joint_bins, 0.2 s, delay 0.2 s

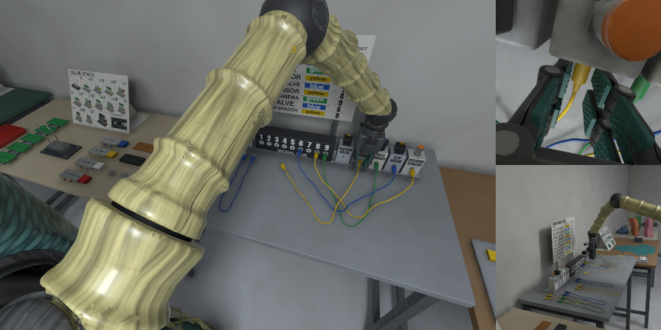R joints 112 7 -27 72 32 -47 -42, 854 -526 64, 0 1 -100, 2 -100 -1, 22. Torso joints 753. Base. Camera 114 -407 722, 64 30 -70, 37 -93 -7

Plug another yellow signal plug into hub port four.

137 123 129 139 127 130 122 97 129 128 128 128
